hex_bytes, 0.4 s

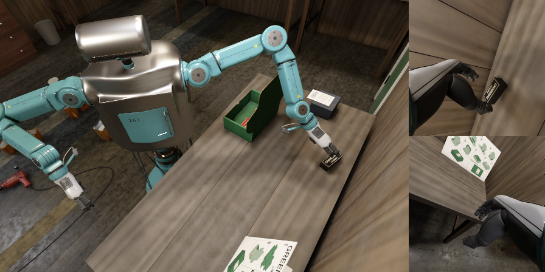R -537 873 403, 9 100 2, 56 -4 -83, 62, tips 15 8 124, 21 86 125, 4 85 125. L 427 888 598, 43 89 14, -52 11 85, 75, tips 15 -2 125, 21 -92 125, 4 -92 125. Base. Camera 1804, -7 79 61, 100 9 0

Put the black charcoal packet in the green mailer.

8008008008008008005928008008008008008008008008007ED80D81A8088117ED365800800800800800800800800800800800800
